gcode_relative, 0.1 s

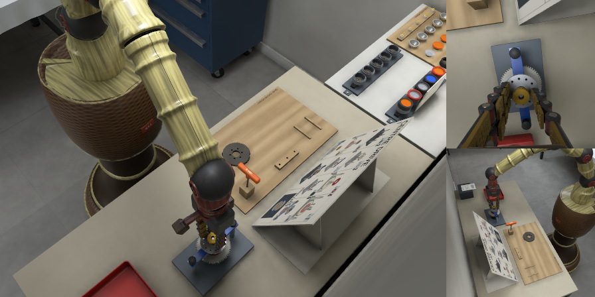R 678 -230 131, 0 0 -100, 97 -24 0, 36. Base. Camera 908 -507 1039, -34 45 -83, 79 61 1

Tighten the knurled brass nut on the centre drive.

G91 G1 X0.0 Y0.0 Z0.0 A0.0 B0.0 C12.3 S35.7
